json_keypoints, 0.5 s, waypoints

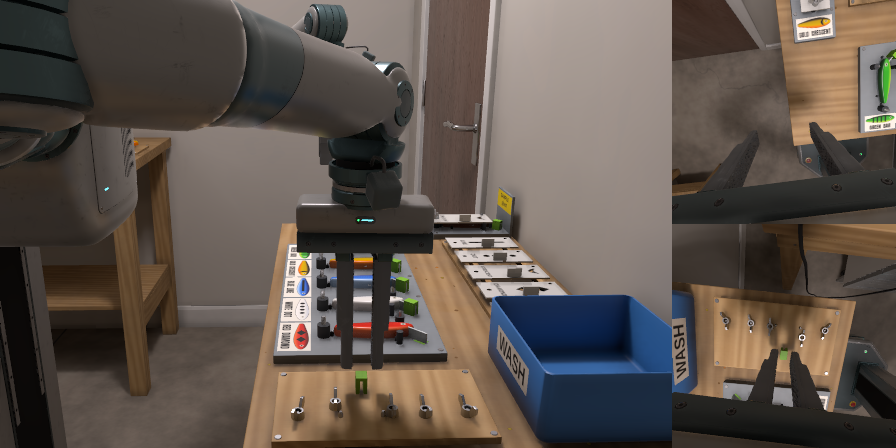R 475 -351 44, 0 0 -100, -100 5 0, 19. L 449 324 135, -1 0 -100, 2 -100 0, 80. Base. Camera 427 -909 350, 4 96 -28, 100 -4 0
{"right": {"points": [475.2, -350.2, 164.1, 494.7, -351.4, 44.1, 455.4, -349.7, 44.2]}, "left": {"points": [450.1, 323.5, 255.0, 450.4, 273.6, 134.9, 448.6, 373.9, 135.1]}, "base": [0.0, 0.0, 0.000]}

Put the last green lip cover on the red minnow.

{"right": {"points": [475.1, -351.6, 142.3, 494.5, -351.7, 22.2, 455.2, -351.5, 22.3]}, "left": {"points": [450.0, 323.3, 255.2, 450.3, 273.4, 135.1, 448.5, 373.7, 135.3]}, "base": [0.0, 0.1, 0.000]}
